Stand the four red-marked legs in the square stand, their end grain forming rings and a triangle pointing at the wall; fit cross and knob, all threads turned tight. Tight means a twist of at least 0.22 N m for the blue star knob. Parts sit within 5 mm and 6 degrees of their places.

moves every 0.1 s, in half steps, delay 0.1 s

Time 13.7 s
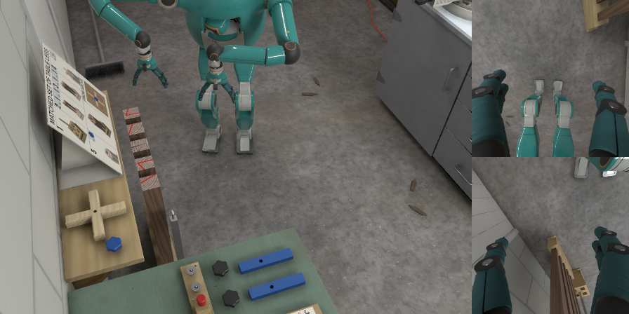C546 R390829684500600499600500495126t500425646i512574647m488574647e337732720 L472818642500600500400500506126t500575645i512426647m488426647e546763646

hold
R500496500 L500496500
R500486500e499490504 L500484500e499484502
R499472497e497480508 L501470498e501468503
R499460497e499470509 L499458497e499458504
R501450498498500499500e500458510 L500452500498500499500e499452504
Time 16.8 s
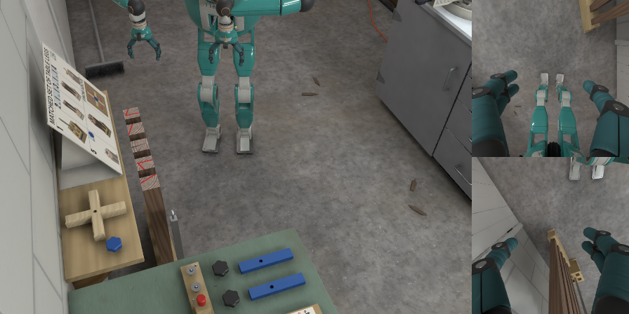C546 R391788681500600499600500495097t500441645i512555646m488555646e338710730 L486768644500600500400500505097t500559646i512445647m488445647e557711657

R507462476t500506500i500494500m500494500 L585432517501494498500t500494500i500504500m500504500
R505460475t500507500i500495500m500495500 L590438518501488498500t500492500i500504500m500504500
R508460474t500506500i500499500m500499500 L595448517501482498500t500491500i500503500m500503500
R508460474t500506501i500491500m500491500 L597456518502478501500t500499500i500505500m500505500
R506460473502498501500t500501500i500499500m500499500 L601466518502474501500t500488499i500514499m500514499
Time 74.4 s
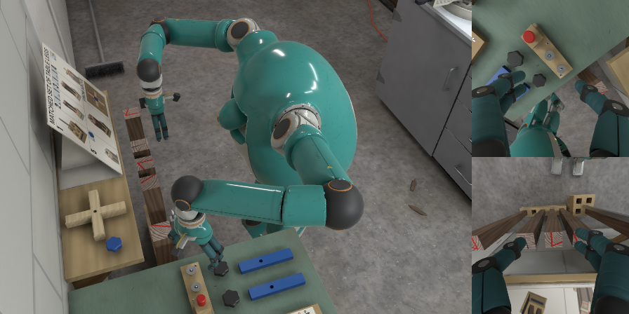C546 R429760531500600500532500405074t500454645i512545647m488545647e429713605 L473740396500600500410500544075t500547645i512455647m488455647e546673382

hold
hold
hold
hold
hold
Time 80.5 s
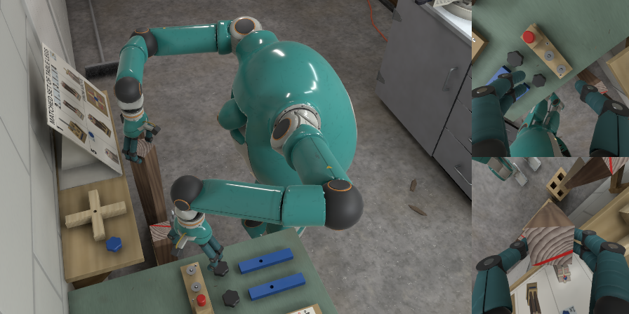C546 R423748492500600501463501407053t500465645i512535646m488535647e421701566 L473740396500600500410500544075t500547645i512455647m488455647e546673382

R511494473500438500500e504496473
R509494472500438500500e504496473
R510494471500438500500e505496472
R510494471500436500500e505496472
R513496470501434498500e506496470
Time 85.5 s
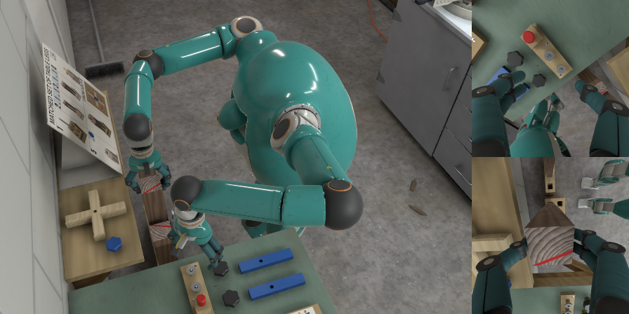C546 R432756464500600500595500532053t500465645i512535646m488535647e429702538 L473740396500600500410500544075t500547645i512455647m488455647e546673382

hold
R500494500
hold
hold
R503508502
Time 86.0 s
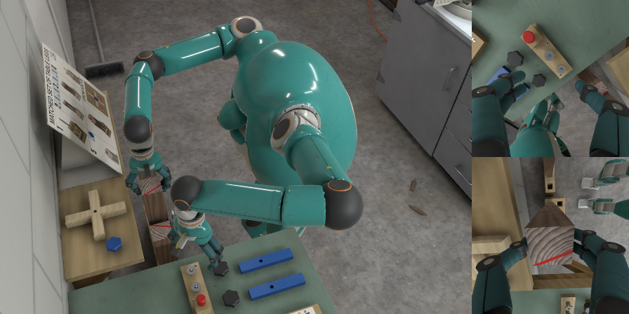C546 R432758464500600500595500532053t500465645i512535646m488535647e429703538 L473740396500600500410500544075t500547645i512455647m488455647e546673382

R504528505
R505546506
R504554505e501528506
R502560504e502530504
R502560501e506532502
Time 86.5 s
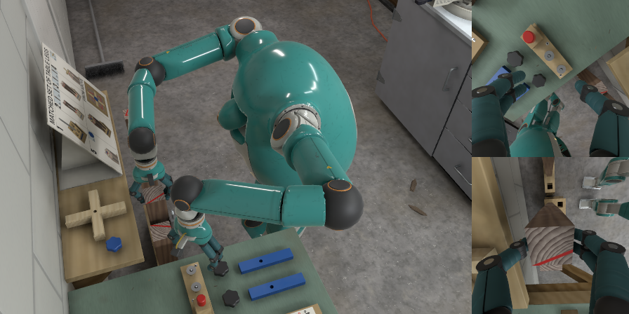C546 R433770465500600500595500532053t500465645i512535647m488535647e429709539 L473740396500600500410500544075t500547645i512455647m488455647e546673382

R502556501e507530500
R502550501e507526500
R502536501e506520499
R500518500e503510499
R500502500e500502500
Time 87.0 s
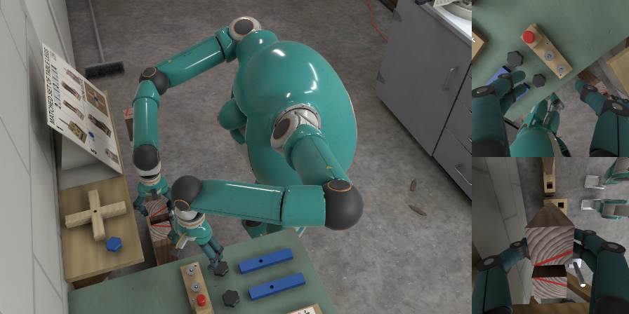C546 R432786465499600500595500532053t500465645i512535646m488535647e431718539 L473740396500600500410500544075t500547645i512455647m488455647e546673382

R502498501
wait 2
R498504499500498500500t500526493i500478495m500479495
R499504497t500509499i500492499m500493499
Rt500499500i500501500m500501500
R500504500t500498500i500502500m500502500
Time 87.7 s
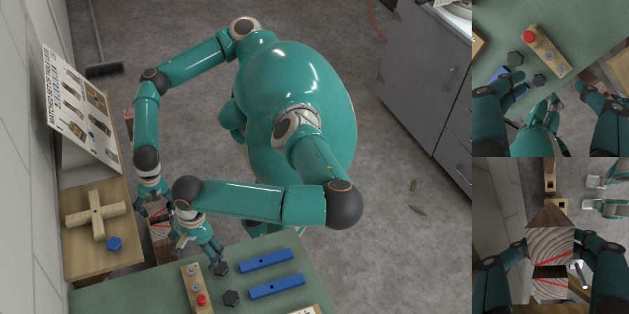C546 R432786465499600500594501533054t500464645i512536646m488536647e431719539 L473740396500600500410500544075t500547645i512455647m488455647e546673382

Rt500497500i500503500m500503500
R500498500t500497500i500504500m500504500
R500478500t500491500i500509500m500508500
R502454504t500490500i500507500
R509428516500502500500t500491500
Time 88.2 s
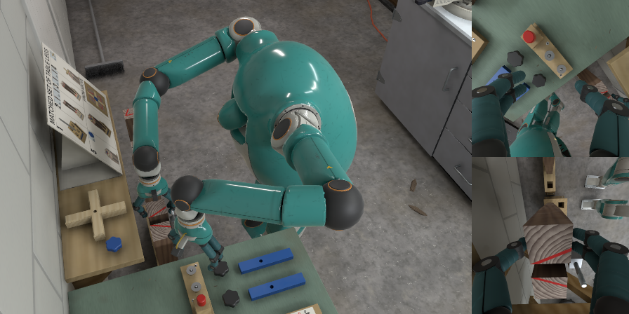C546 R433784465500600500594500533065t500459645i512541647m488541647e431718538 L473740396500600500410500544075t500547645i512455647m488455647e546673382

R512414532500510500500e477452530
R502434564500534500500t500501500e471462560
R488464596501560498500
R478484613501576498500
R472496619501582498500
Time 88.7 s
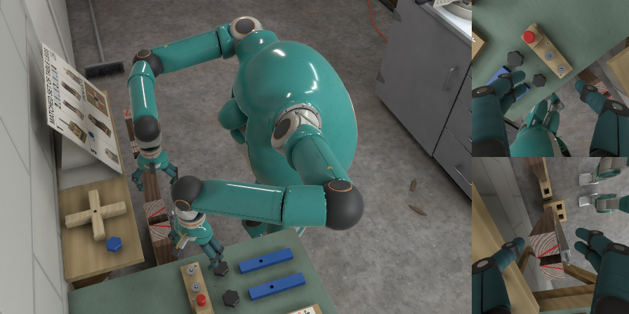C546 R433767478499600499600501508076t500452645i512545646m488545647e424709552 L473740396500600500410500544075t500547645i512455647m488455647e546673382

R470500618500586500500t500501500
R472502619500586500500
R470502618503586499500
R469504617503584499500
R465506614501584498500e526488615
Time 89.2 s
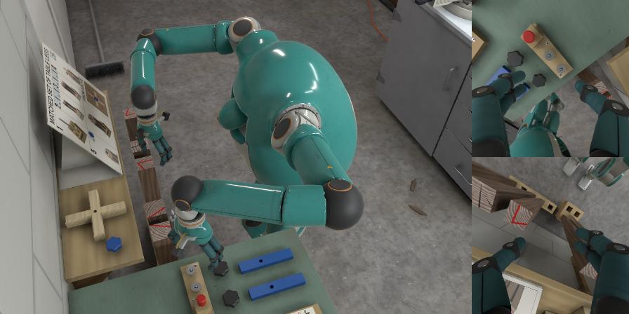C546 R426767511499600500575500434075t500453645i512545646m488545647e423711585 L473740396500600500410500544075t500547645i512455647m488455647e546673382

R462508612500584500500
R459512610500582500500
R456516610500582500500
R453518608503580499500
R449520606503580499500
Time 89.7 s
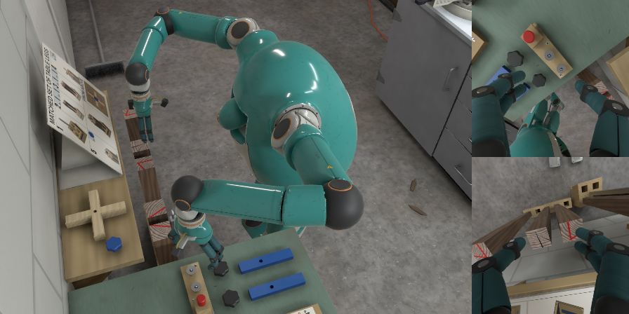C546 R416770543500600500505500400075t500453645i512545646m488545647e434708615 L473740396500600500410500544075t500547645i512455647m488455647e546673382

R446524604500580500500
R446524604500578500500e541480550
R448524605502578501500
R446524604502580501500
R446528601500576500500
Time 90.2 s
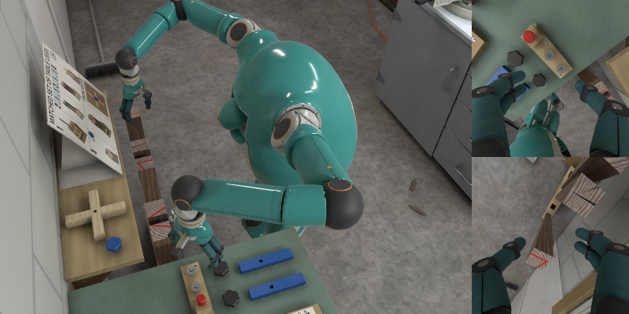C546 R402776572500600500434500424075t500453645i512545646m488545647e446703630 L473740396500600500410500544075t500547645i512455647m488455647e546673382

R447532595502570501500
R459550557502546501500
R470564519502520501500
R486562500
R494550498
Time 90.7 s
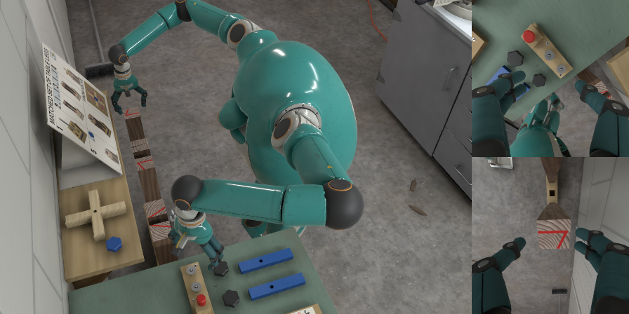C546 R390788592501600500406501467075t500453645i512545646m488545647e448708632 L473740396500600500410500544075t500547645i512455647m488455647e546673382

R498538499499500502500
R501532498e496510495
R501520498
hold
R500500500
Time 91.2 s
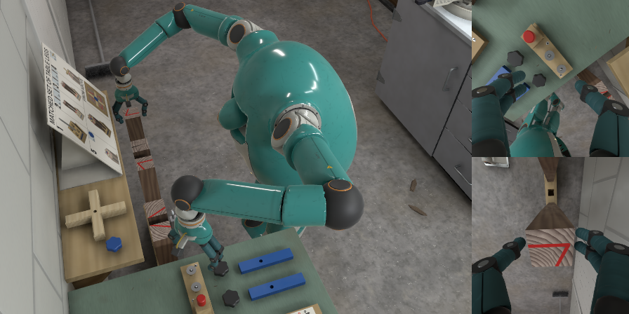C546 R390798591500600500405500467075t500453645i512545646m488545647e447712630 L473740396500600500410500544075t500547645i512455647m488455647e546673382

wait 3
R501500503t500508500i500491500m500492500
R499498504t500512500i500488500m500488500
R499498504t500512500i500488500m500488500
Rt500501500i500499500m500499500
Rt500508499i500494499m500495499
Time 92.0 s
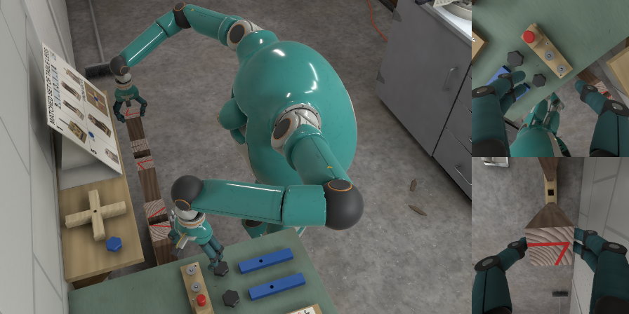C546 R389798592500600500405500467057t500462646i512536647m488537647e447712630 L473740396500600500410500544075t500547645i512455647m488455647e546673382

Rt500522495i500484497m500485497
Rt500533489i500474494m500475494
Rm500475494
Rt500533488i500471492m500471492
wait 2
R500488500
R500474500
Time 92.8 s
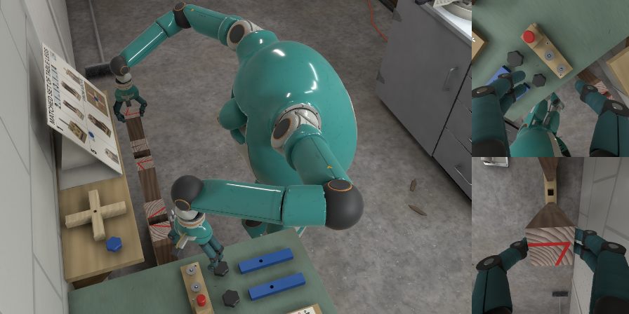C546 R389798592500600500405500467053t500465645i512536646m488536646e447712630 L473740396500600500410500544075t500547645i512455647m488455647e546673382

R496448499
R496424499
R499402497
R501396498
R498400499
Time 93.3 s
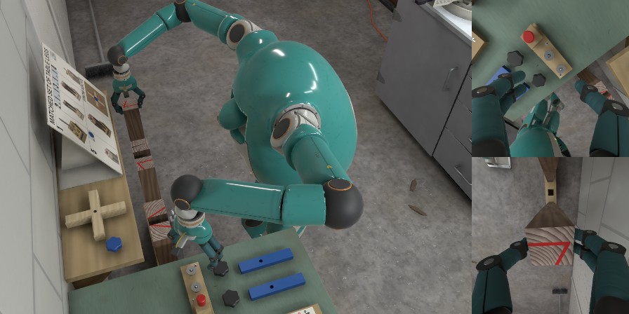C546 R389785592500600500405500467053t500465645i512536646m488536646e449706633 L472740396500600500410500544075t500547645i512455647m488455647e546673382

R500408500501500498500
R500412500
R503422499
R508434496500496500500
R516442491500494500500
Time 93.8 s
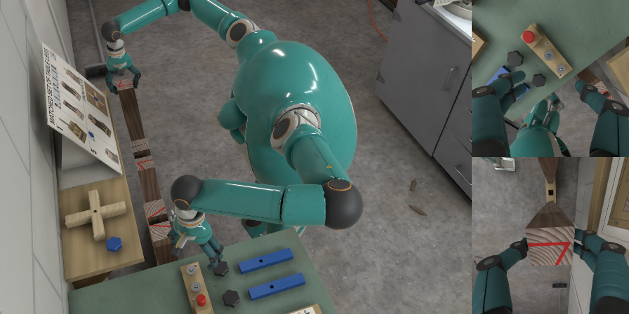C546 R389762592500600500405500467053t500465645i512536646m488536646e450696634 L472740396500600500410500544075t500547645i512455647m488455647e546673382

R524452490500492500500
R532460488500490500500
R536466486501486498500
R541470479501482498500e511478505
R546478471500480500500e513478506
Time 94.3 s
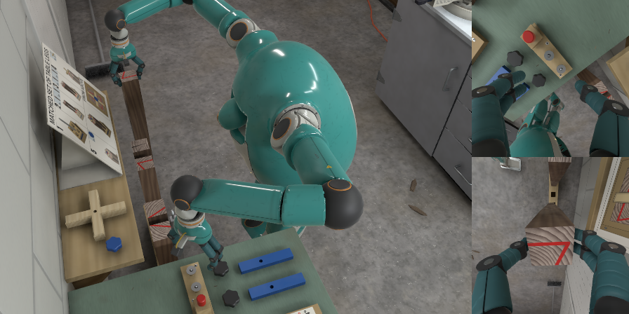C546 R396751589500600500409500459053t500465645i512536646m488536646e454691636 L473740396500600500410500544075t500547645i512455647m488455647e546673382

R550482462498478499500
R553486454498476499500
R556488446500472500500
R559490439500470500500
R558490433500470500500
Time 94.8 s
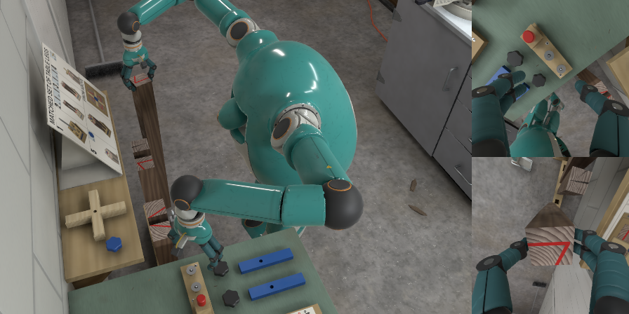C546 R410748578500600501421500439053t500465645i512536646m488536646e455688637 L472740396500600500410500544075t500547645i512455647m488455647e546673382

R557492427500468500500
R554494421498466499500
R553494412498466499500
R553494408500464500500e437524433
R552496402500464500500e433524420
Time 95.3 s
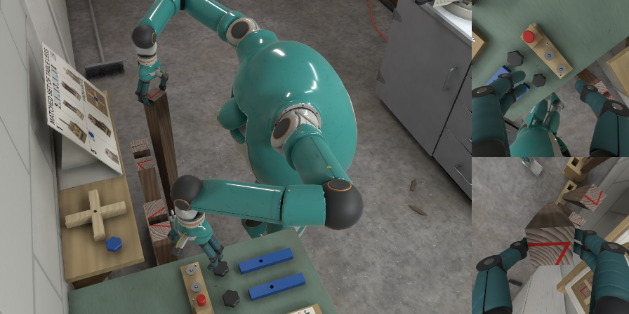C546 R425749557500600500443500418053t500465645i512536646m488536646e444694628 L473740396500600500410500544075t500547645i512455647m488455647e546673382

R549496400500464500500e434524404
R549494396500464500500e439522391
R547494392498464499500e447518382
R546496391498464499500e456514376
R544494390498466499500e467510371
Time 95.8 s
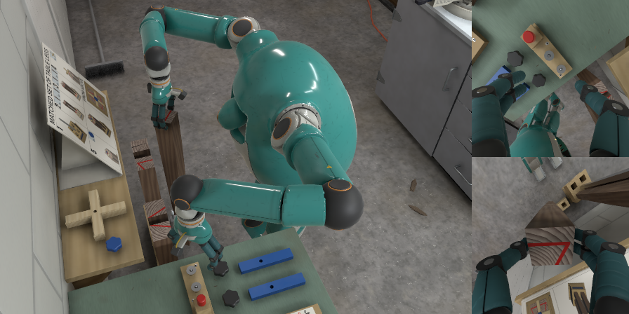C546 R438749528500600501475501403053t500465645i512536646m488536646e427701600 L473740396500600500410500544075t500547645i512455647m488455647e546673382

R543492391500468500500e480502373
R542494393500470500500e492498376
R541494394497472501500e504496381
R539494396497472501500e511496389
R536494401500476500500e519494394
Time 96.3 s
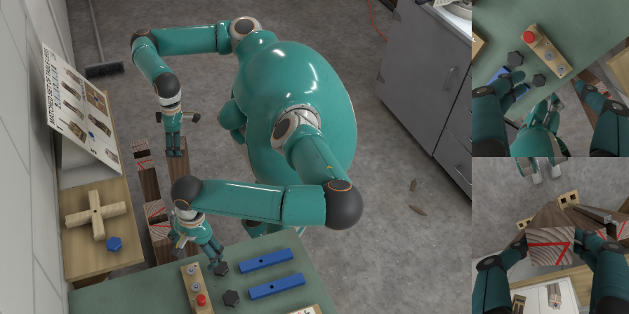C546 R449750498500600501505501400053t500465645i512536646m488536646e421703565 L473740396500600500410500544075t500547645i512455647m488455647e546673382

R534494404500478500500e525492403
R529494411497480501500e529492415
R523496416497484501500e530492424
R519496423500488500500e532490432
R517496429500488500500e533492438
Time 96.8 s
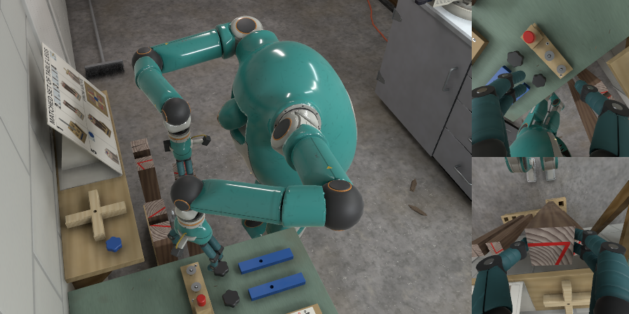C546 R457751471500600500525500403053t500465645i512536646m488536646e428702539 L473740396500600500410500544075t500547645i512455647m488455647e546673382

R513496439497490501500e531492448
R512498447497494501500e528494456
R510498456e525494464
R506500466500498500500e520496470
R502498475e515496479
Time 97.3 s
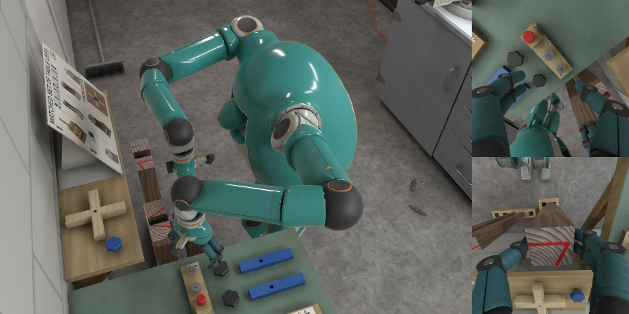C546 R460753455500600500532500405053t500465645i512536646m488536646e436701525 L473740396500600500410500544075t500547645i512455647m488455647e545673382

R500496483e510496485
R498492492e506494495
Re501494498
hold
hold
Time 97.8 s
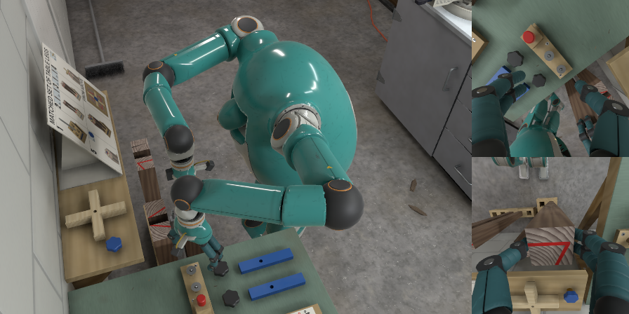C546 R460753450500600500533500406053t500465645i512536646m488536646e439701521 L473740396500600500410500544075t500547645i512455647m488455647e546673382

hold
hold
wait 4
R500492500
R501492498
hold
